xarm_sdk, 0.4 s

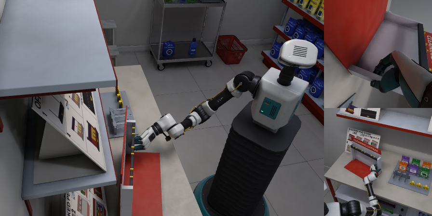R 582 -488 85, 48 -77 -42, 84 54 -1, 10, tips 14 22 125, 21 47 121, 6 47 120, -10 43 56, -22 42 51. Base. Camera 1374 185 1226, -64 -41 -65, -61 79 10
arm.set_servo_cartesian([581.8, -487.8, 84.9, -178.2, 65.1, 124.0])
arm.set_gripper_position(92)
arm.move_thumb(14.2, 21.6, 125.3)
arm.move_index(21.1, 46.6, 121.1)
arm.move_middle(6.3, 47.4, 119.9)
arm.move_ring(-9.8, 43.3, 55.7)
arm.move_little(-21.8, 41.6, 50.5)
base.move(0.0, 0.0, 0.0)

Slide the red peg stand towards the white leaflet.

arm.set_servo_cartesian([576.7, -487.2, 87.1, -179.6, 65.2, 123.8])
arm.set_gripper_position(118)
arm.move_thumb(14.2, 18.8, 125.3)
arm.move_index(21.4, 49.1, 121.5)
arm.move_middle(6.1, 49.9, 120.2)
arm.move_ring(-9.9, 43.5, 55.6)
arm.move_little(-21.2, 40.8, 51.1)
base.move(0.5, 0.3, 0.2)
